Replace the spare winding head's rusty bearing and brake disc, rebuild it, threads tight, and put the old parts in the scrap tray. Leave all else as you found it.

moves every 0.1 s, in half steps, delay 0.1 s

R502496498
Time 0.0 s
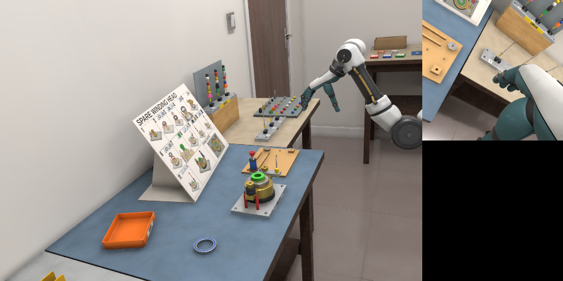C522 R582607561500600500415500553096t515488623i521606624m504606625r487607622l472604602e635619512

hold
Ri501500500r500489501l500498501
Ri502500500m501500500r500458494l502476507
Ri502500500m502500500r502437467l506446496
Rm502500500r503450448l507439468
Rl505462455
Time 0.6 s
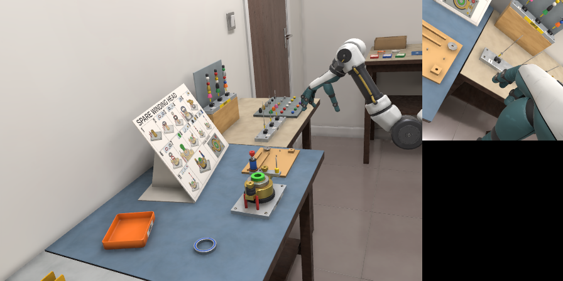C522 R582607561500600500415500553096t515488623i523605624m505606625r488550602l476562605e635619512

Rl501489465
Rl500500486
Rr500500495l501500495
R499492496l501501496
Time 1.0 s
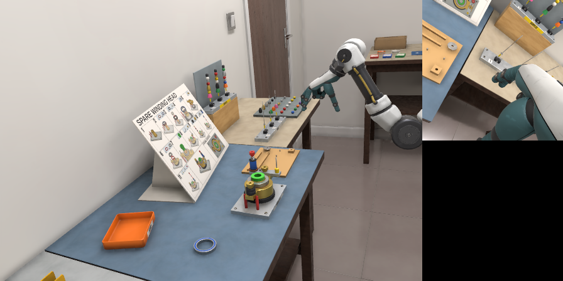C522 R583607561500600500415500553096t515488623i523606624m506606625r490540570l478538563e635619512

R501484496r500501497l500501497e502488500
R501472496e506474499
R503460497502500502500e510462500
R502452498e511454502
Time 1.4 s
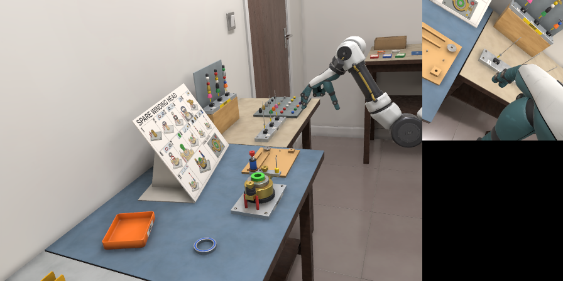C522 R582603561500600500415500553096t515488623i523606624m506606625r490540566l479539560e636614512

R502446498e509448502
R500446498e507446505
R500452498e509450502
R502456498e511454502
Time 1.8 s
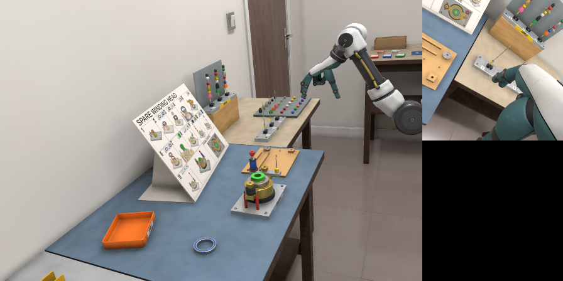C522 R583592561499600501415499553096t515488623i523606624m506606625r490541566l479539560e637603512

R501456496e510454500
R501454496e508454500
R500456498e509454502
R500456498e509454502
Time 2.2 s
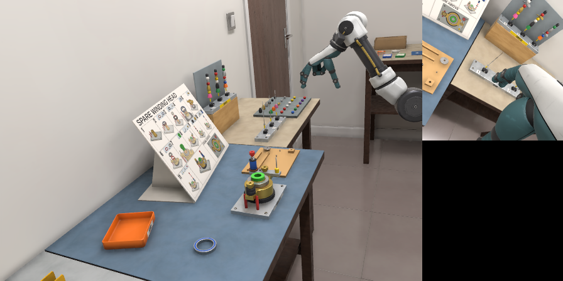C522 R583584561499600501415499553096t515488623i523606624m506606625r490541566l479539560e639593512

R502458498e508454500
R501454496e508454500
R501458496e508456500
R499458496e506454501
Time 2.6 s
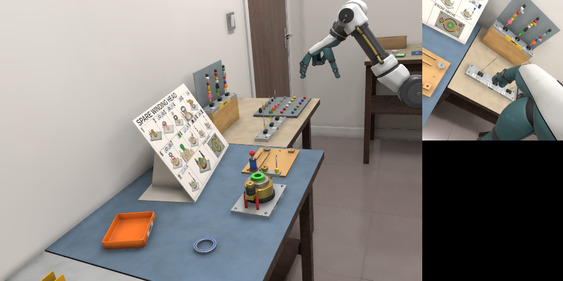C522 R583575561499600501415499553096t515488623i523606624m506606625r490541566l479539560e640583511

R500456498e507454503
R500454498500500500500e505452503
R502458498e507456503
R501456496e504454501
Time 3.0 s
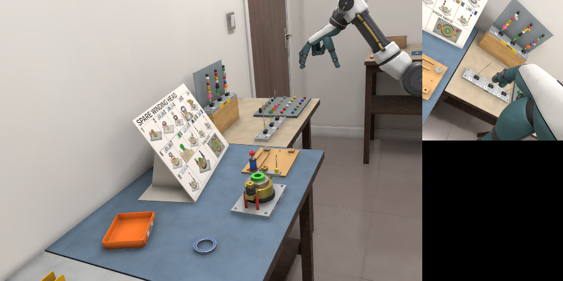C522 R582566561500600500415500553096t515488623i523606624m506606625r490541566l479539560e641574511

R501456496e504454501
R499456496e504456501
R500458498500500500500e504456501
R500462498e506458501
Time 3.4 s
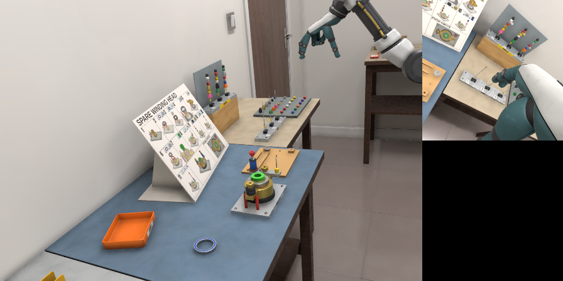C522 R582558561500600500415500553096t515488623i523606624m506606625r490541566l479539560e642565511

R502466498e508462498
R502476498e506472499
R501486496
R501496496
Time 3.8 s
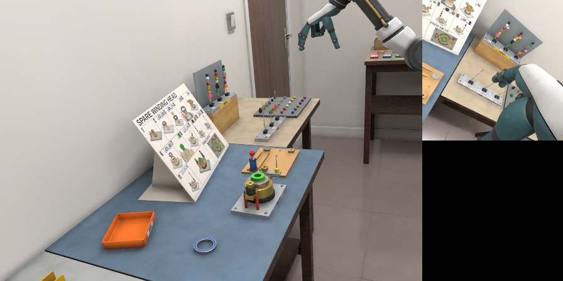C522 R582552561500600500415500553096t515488623i523606624m506606625r490541566l479539560e643559510

hold
hold
R502492498500500500500
hold
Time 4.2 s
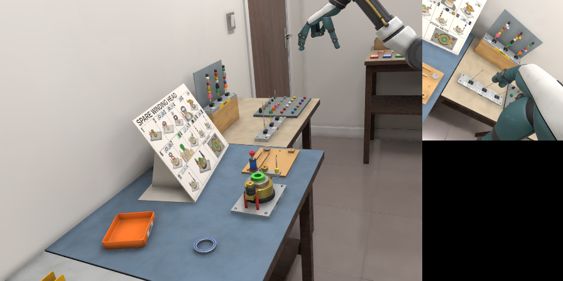C522 R582553561500600500415500553096t515488623i523606624m506606625r490541566l479539560e643559511

R504496499t500508501i500489501m500492500
R511504504t500512501i500485501m500488500
R526516515500502500500t500513501i501487500m500488500
R545532529500504500500t500512500i501489500m500488500
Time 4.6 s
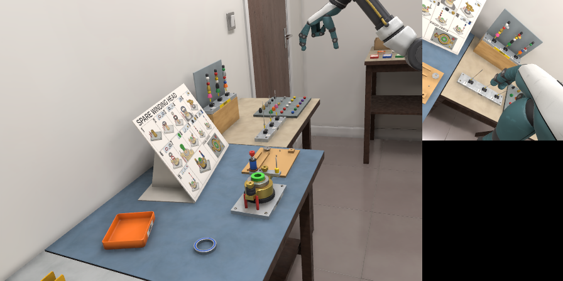C522 R584553562500600500415500553083t515497624i523593625m506597625r490541566l479539560e645561512

R561544542500504500500t500513500i500488500m500488500
R571552552500504500500t500512500i500488500m500488500
R575556553500506500500t500512500i500488500m500488500
R577556552500506500500t500511500i500488500m500488500
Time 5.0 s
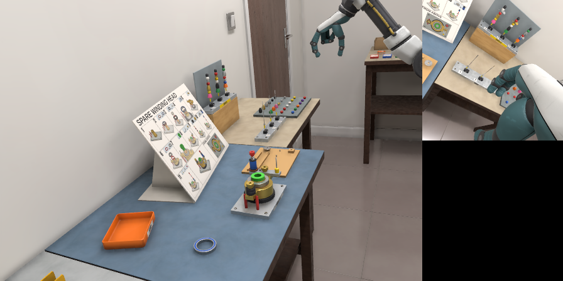C522 R597564572500600500417500556053t515512624i524578625m506582625r490541566l479539560e658572520

R577556552t500510500i500488500m500488500
R575556553500504500500t500509500i500495500m500489500
R575556553500506500500t500508500i500496500m500495500
R575556553500506500500t500503500m500496500
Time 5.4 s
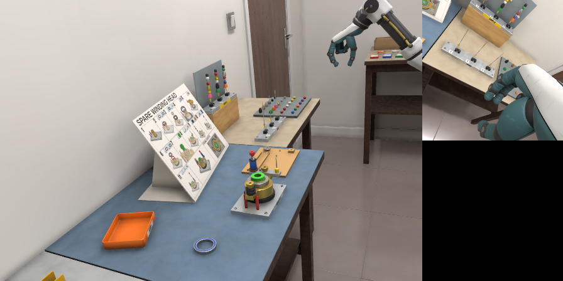C522 R612576583500600500419500559028t515524625i524567625m506568626r490541566l479539560e679581531

R575556553500506500500i500499500m500499500
R571552550t501509497i499494498m500493498r500500498l500500499
R563546543500504500500t500503499i500498499m500498499r500500499l501500500
R546532531t501510498i499495499m500496498r500500498l500500499
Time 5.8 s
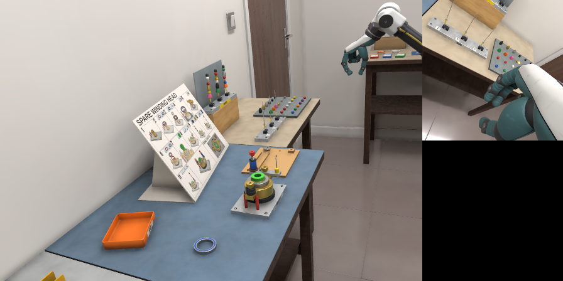C522 R628588594500600499421500561017t516531623i523562624m506563625r490541565l478539559e704582540

R528518516502502500500t501514496i499494499m500494498r500500497l501500497
R511506504t499497501i500503501m500503501r499500500l500500499
R502500500r500500502l500500502
Rt499489503r500500502l500500502
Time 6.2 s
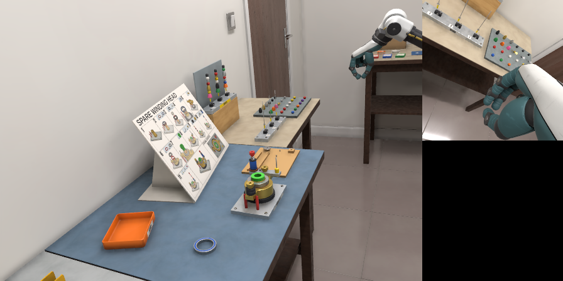C522 R633592597500600500422500562010t515536622i523561625m506562624r490540564l479539558e710581542

Rr500500501
hold
hold
R499494496
R499492494
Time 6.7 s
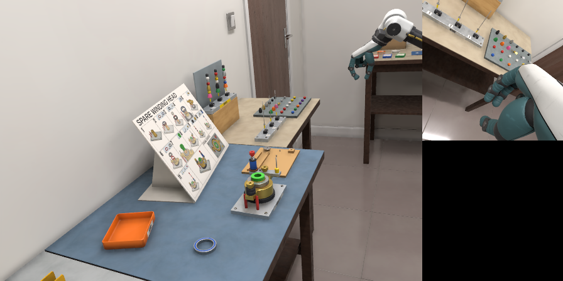C522 R633592598500600500422500562021t515529624i523565625m506565625r490540566l479539559e710581542

hold
hold
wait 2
B502505501
B505512503
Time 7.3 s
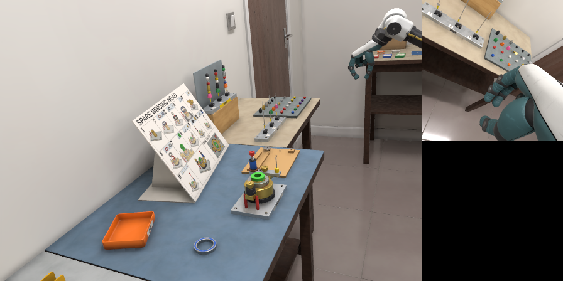C522 R633592597500600500422500562021t515529624i523565625m506565625r490540566l479539559e709581541

R497496495 B507520506
B510528508
B513535510
B516542512
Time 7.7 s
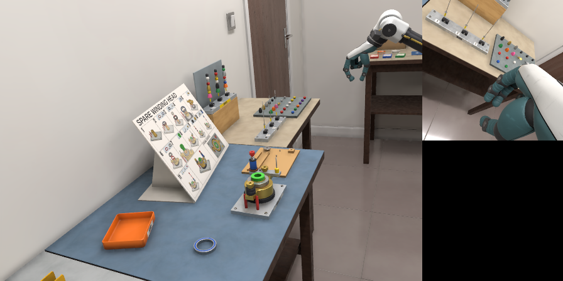C522 R622592590500600500421500561021t515529624i523565625m506565625r490540566l479539559e697581534

B517547513
B519553515
B521557516
B522561517
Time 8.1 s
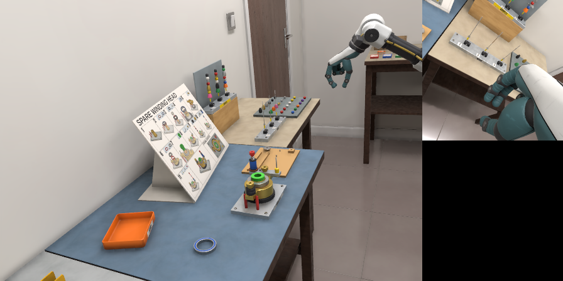C522 R598592572500600500418500557021t515529624i523565625m506565625r490540566l479539559e674581519

B522562518
B523564518
B524566518
B523565519
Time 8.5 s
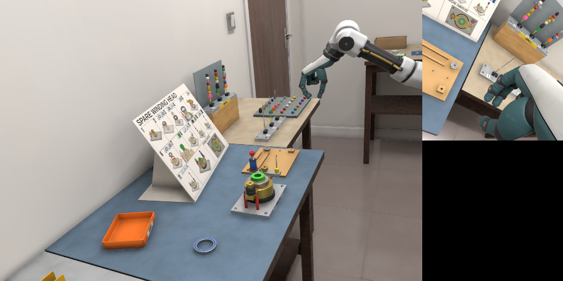C522 R568592548500600500415500553021t515529624i523565625m506565625r490540566l479539559e648581499

B523563518
B522561517
B521559516
B519554516
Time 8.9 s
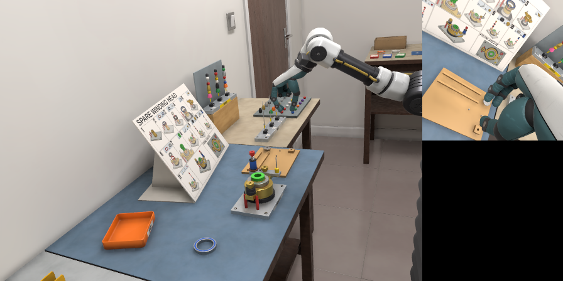C522 R540592523500600500412500548021t515529624i523565625m506565625r490540566l479539559e623581479

B518549514
B516542512
B514536510
B510529508
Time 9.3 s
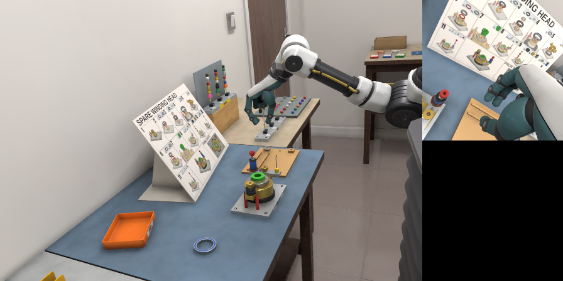C522 R519592503500600500410500544021t515529624i523565625m506565625r490540566l479539559e606580464

B508522506
B505514504
B502506502
hold
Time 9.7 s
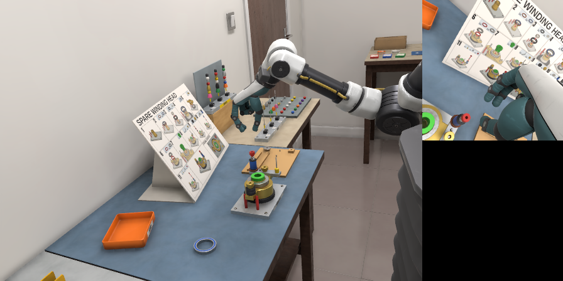C522 R512592494500600500410500543021t515529624i523565625m506565625r490540566l479539559e600580459

hold
R502500498500510500500 B500500500
R498502492500524500500
R498506490500544500500
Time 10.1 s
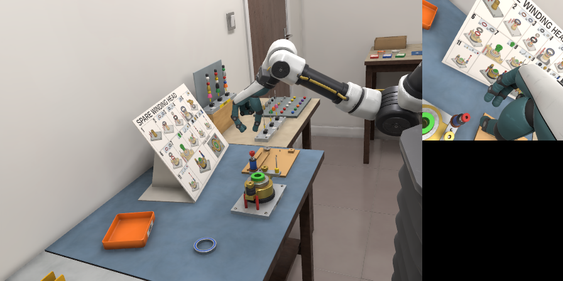C522 R512593495500600500412500547021t515529624i523565625m506565625r490540566l479539559e598582456

R499512494502562500500
R502518498502576500500
R502518498500580500500
R503518497500584500500
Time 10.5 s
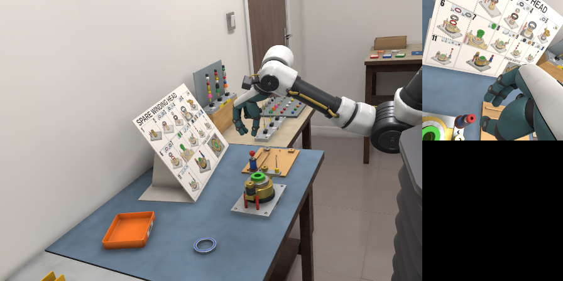C522 R512596494500600500441500581021t515529624i523565625m506565625r490540566l479539559e588587442

R503518497502584498500
R503518497502584498500
R502516498502582500500
R502518498500584500500
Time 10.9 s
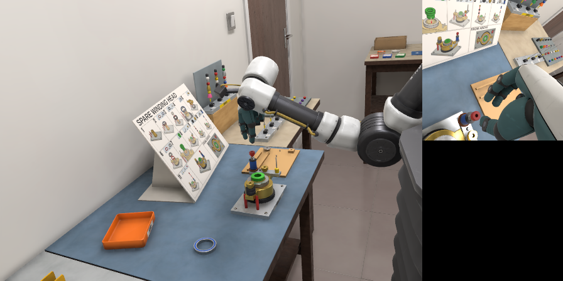C522 R513600494500600500496500600021t515529624i523565625m506565625r490540566l479539559e575585433

R503518497500584500500
R503516497500578500500
R503514497502570498500
R502508498500554500500
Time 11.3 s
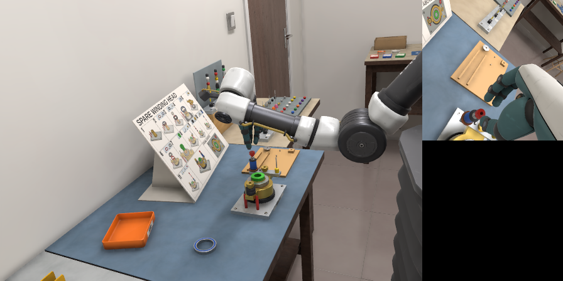C522 R513604494500600500551501586021t515529624i523565625m506565625r490540566l479539559e565579433

R502504498500536500500
R503500497500518500500
hold
hold
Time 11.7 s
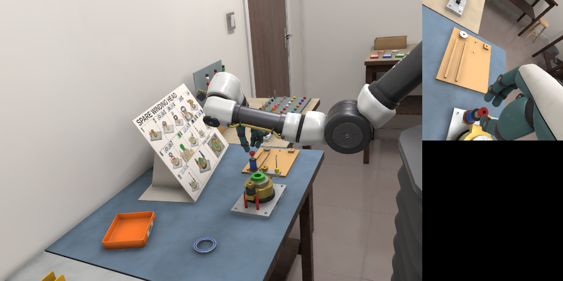C522 R513606494500600500569500572021t515529624i523565625m506565625r490540566l479539559e562576434

hold
R499508496
R499518496
R501522496
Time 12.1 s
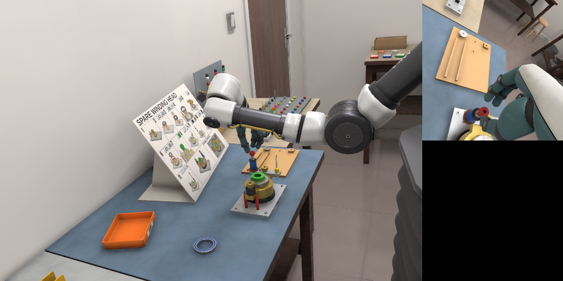C522 R513608493500600500569500572021t515529624i523565625m506565625r490540566l479539559e562577433

R502518498t500505500i500495500m500496500
R502510498
Rt500505500i500495500m500495500
Rt500504500i500496500m500495500
